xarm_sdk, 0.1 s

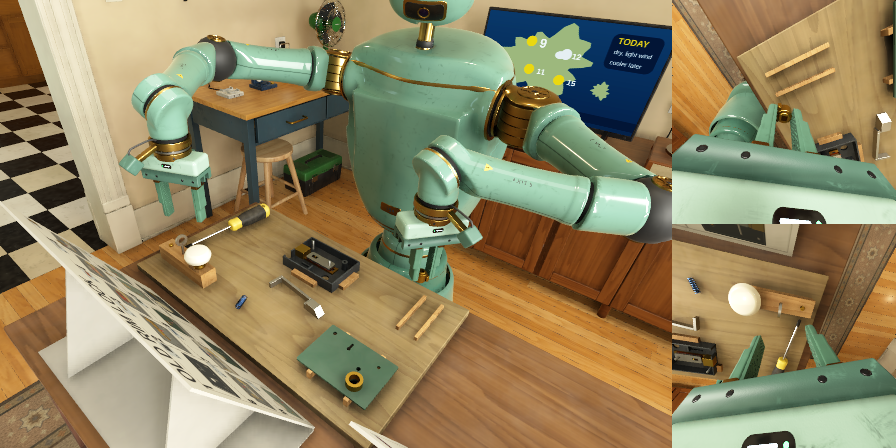R 597 -197 128, 0 0 -100, 41 -91 0, 58. L 396 216 82, 0 1 -100, 78 -62 -1, 20. Base. Camera 938 426 551, -66 -50 -56, -62 78 4
right.set_servo_cartesian([597.1, -196.6, 128.4, -180.0, -0.2, 24.1])
right.set_gripper_position(450)
left.set_servo_cartesian([396.0, 215.8, 82.0, -179.6, -0.2, 51.7])
left.set_gripper_position(154)
base.move(0.0, 0.0, 0.0)

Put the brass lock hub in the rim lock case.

right.set_servo_cartesian([597.3, -196.8, 128.2, -179.9, -0.2, 24.1])
left.set_servo_cartesian([416.8, 169.4, 84.4, -179.6, -0.2, 37.2])
left.set_gripper_position(0)
base.move(-0.1, 0.0, 0.0)
